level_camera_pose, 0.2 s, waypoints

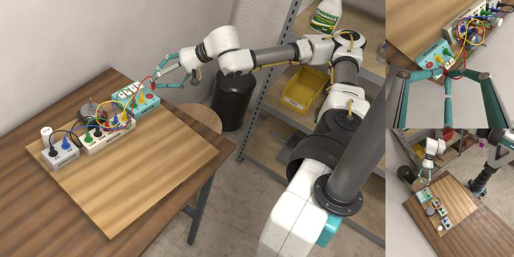R -23 823 943, -68 72 16, -69 -69 20, 12, tips 0 -24 200, 7 -1 196, -6 -1 196. Camera 1807, 10 74 67, 99 -13 0
R494706486432572516431431520012t500500500i500500500m500500500

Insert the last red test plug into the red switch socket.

R492714494430569517433428518018i483499493m517498493
